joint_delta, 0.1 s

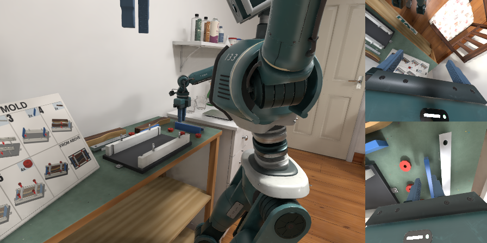R joints 77 106 -97 111 -94 70 34, 269 -521 906, 0 0 -100, -46 -89 0, 28. L joints -11 136 47 101 -38 103 -138, 332 252 1309, 0 0 -100, 0 100 0, 110. Torso joints 431. Base. Camera 223 721 1262, 3 -96 -28, -100 -4 4

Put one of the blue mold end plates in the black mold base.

R497504496493503493504500 B500500500
